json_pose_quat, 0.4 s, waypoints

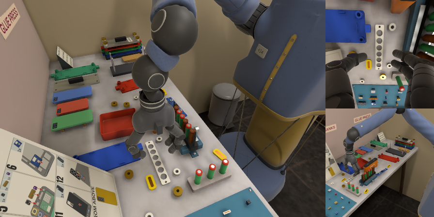R 743 193 64, 0 0 -100, -100 4 0, 65, tips 0 -45 172, 15 43 173, -15 43 173. Camera 842 524 530, -26 -70 -66, -93 37 -2
{"arm": {"position": [0.743, 0.193, 0.064], "rotation": [0.000, 0.693, -0.721, -0.003], "gripper": 0.065, "thumb": [0.000, -0.045, 0.172], "index": [0.015, 0.043, 0.173], "middle": [-0.015, 0.043, 0.173]}}

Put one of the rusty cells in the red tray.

{"arm": {"position": [0.705, 0.194, 0.148], "rotation": [-0.001, 0.624, -0.782, -0.002], "thumb": [0.000, -0.045, 0.173], "index": [0.015, 0.043, 0.174], "middle": [-0.015, 0.043, 0.174]}}
